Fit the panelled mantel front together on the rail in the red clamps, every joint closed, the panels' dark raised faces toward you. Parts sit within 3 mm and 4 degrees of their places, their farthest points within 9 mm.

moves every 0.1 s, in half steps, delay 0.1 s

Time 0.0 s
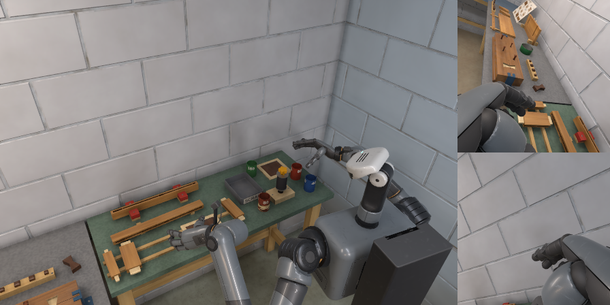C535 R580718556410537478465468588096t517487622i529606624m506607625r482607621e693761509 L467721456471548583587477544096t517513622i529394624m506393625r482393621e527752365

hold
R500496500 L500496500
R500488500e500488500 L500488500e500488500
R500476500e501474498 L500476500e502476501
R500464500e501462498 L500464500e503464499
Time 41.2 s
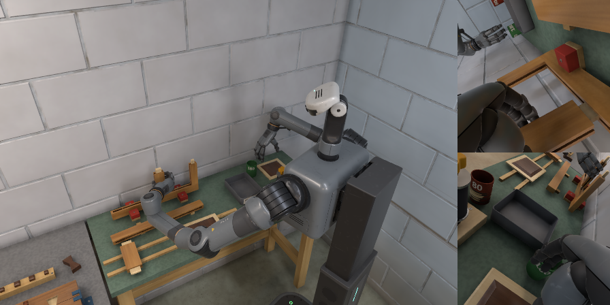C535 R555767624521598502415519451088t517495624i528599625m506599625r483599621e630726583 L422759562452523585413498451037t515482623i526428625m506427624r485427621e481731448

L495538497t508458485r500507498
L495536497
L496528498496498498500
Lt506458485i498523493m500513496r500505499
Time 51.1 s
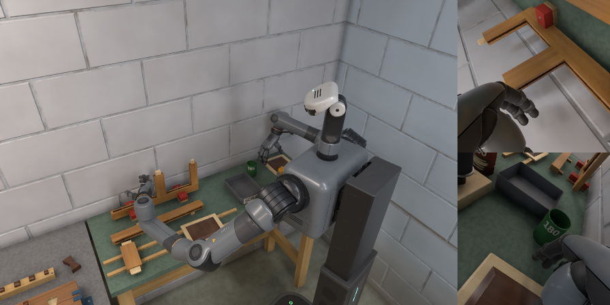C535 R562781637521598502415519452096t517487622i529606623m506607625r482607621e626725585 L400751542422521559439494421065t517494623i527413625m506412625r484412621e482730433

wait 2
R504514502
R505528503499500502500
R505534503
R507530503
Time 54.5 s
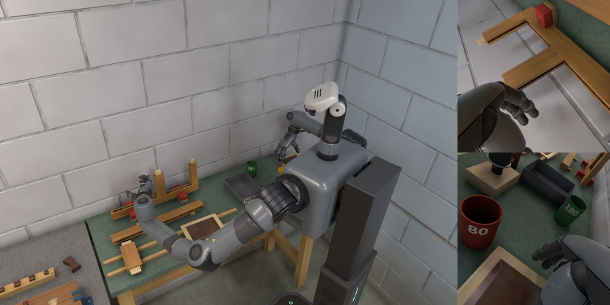C535 R585783643520598501414518451096t517487622i529606623m506606625r482607621e638723583 L399751542422521559439494421065t517494623i527413625m506412625r484412621e482730433

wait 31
R504496500497506501500t500511502i499492501m500497499r500496500
R508492502494512499500t500516502i499487501m500491499r501490500
R512488503491522496500t500517502i499486501m500489500r501488500 L502498501
R514484504487530494500t500513500i499488500m500487500r501489500
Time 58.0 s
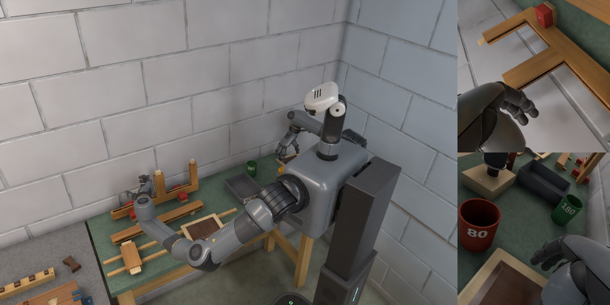C535 R586782644521598497412517456082t517499624i528595625m506600624r483600621e638723583 L399751542422521559439494421065t517494623i527413625m506412625r484412621e482730433

R518484504485534495500t500511500i499488500m500487500r501488500 L500500500
R518486504485534495500t500505500i499491500m500488500r501488500
R519488502485534493500t500505500m500495500r501490500
R519488502485536493500m500495500r500495500
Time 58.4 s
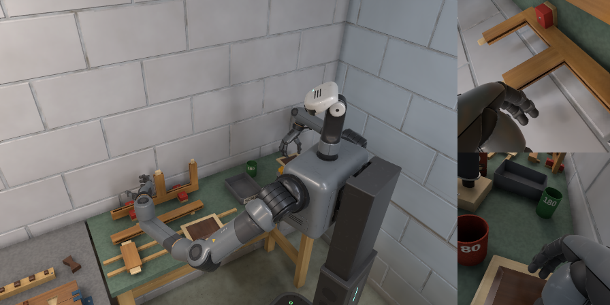C535 R590779644522596481404518478056t517511624i527581625m506584624r484584621e639722583 L400751542422521559439494421065t517494623i527413625m506412625r484412621e482730433

R520488505485536495500t500503500i500498500m500499500r500497500
R520490505485534495500t501514498i499491499m500496499r500499500
R520492505485534493500t500502500i500498500m500499500
R521494503485534493500t499497500i500502500m500498500
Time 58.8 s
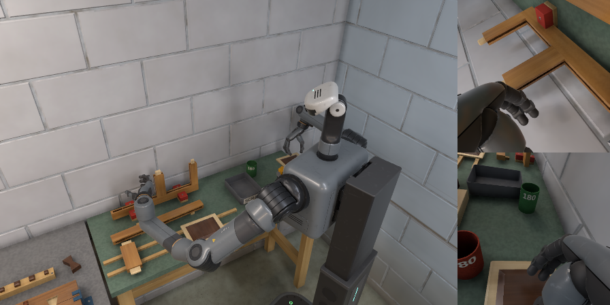C535 R594776644519592465402521501042t518520623i526575624m506581624r484580621e641721583 L400751542422521559439494421065t517494623i527413625m506412625r484412621e482730433

R521492503485536495500
R520494505485536495500
R520496505483534494500t500498500i500501500
R520496505483534494500
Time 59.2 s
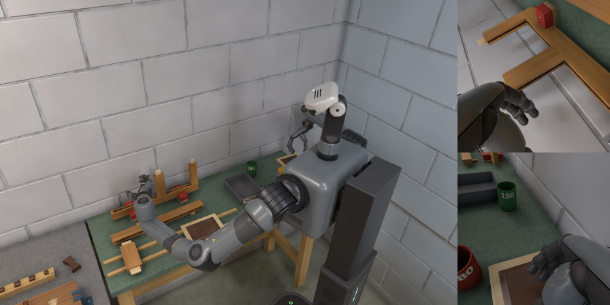C535 R598775644511586450407526524049t517514624i526579625m506580624r484580621e643721582 L400751542422521559439494421065t517494623i527413625m506412625r484412621e482730433

R520496505483534494500
R522496504483534494500
R522496504483534494500
R522498504483534494500
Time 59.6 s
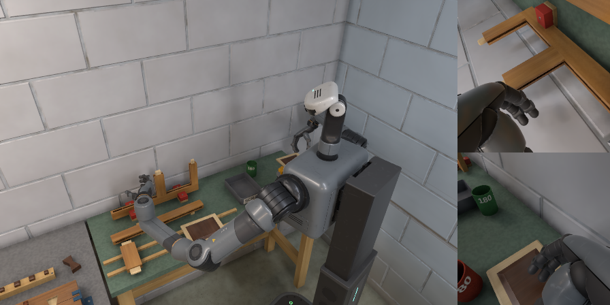C535 R602774645501578438417535543050t517514624i527579625m506580624r484580621e645720582 L400751542422521559439494421065t517494623i527413625m506412625r484412621e482730433

R522500506483534494500
R520500505483532494500
R520500505483534494500
R522502504483534494500
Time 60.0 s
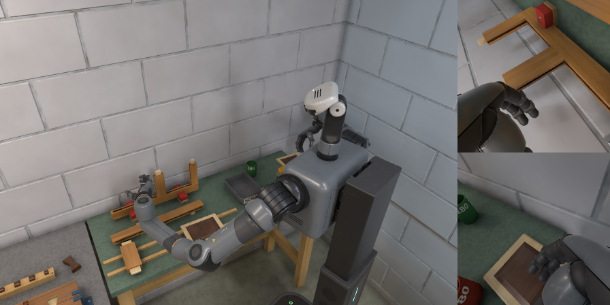C535 R606773646487570429431545557050t517514624i527579625m506580624r484580621e646720581 L400751542422521559439494421065t517494623i527413625m506412625r484412621e482730433

R522502504483534494500
R520502505482532496500
R520506505482532496500
R520508505482534496500
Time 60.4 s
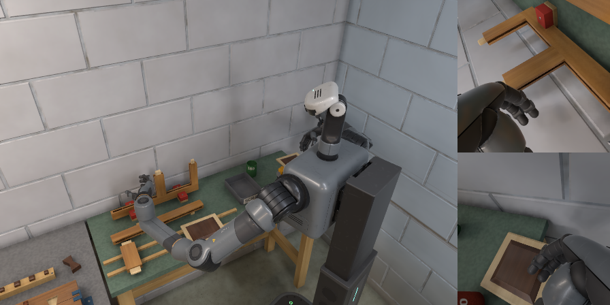C535 R610773647471560426448555565050t517514624i527579625m506580624r484580621e649720580 L400751542422521559439494421065t517494623i527413625m506412625r484412621e482730433

R520508505482534496500
R519508502480532495500
R519510502480532495500
R518510504480532495500
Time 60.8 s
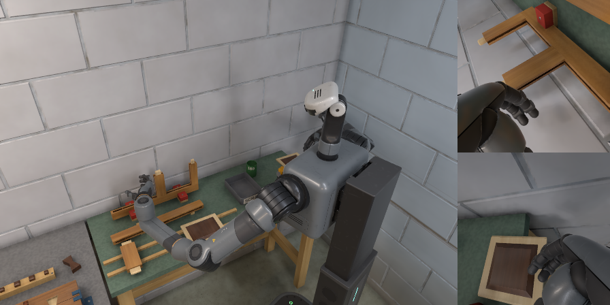C535 R614775648454551427467566567050t517514624i527579625m506580624r484580621e650720578 L400751542422521559439494421065t517494623i527413625m506412625r484412621e482730433

R516512503481532498500
R516514503481534498500
R516514503479534497500
R516514503479532497500
